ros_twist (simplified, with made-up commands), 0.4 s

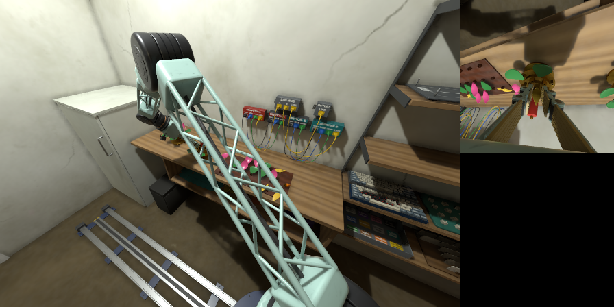R 960 111 119, 16 -62 -77, 96 28 -3, 24. Base. Head -20 37. Camera 62 181 682, 75 -27 -60, -34 -94 0

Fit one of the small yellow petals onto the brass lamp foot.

twist: {linear: {x: 0.000, y: 0.000, z: 0.000}, angular: {x: 0.00, y: 0.00, z: 0.00}}
gripper: {position: 0.039}
cmd_vel: {linear: {x: 0.000, y: 0.000}, angular: {z: 0.000}}
head: {pan: 0.00, tilt: 0.00}
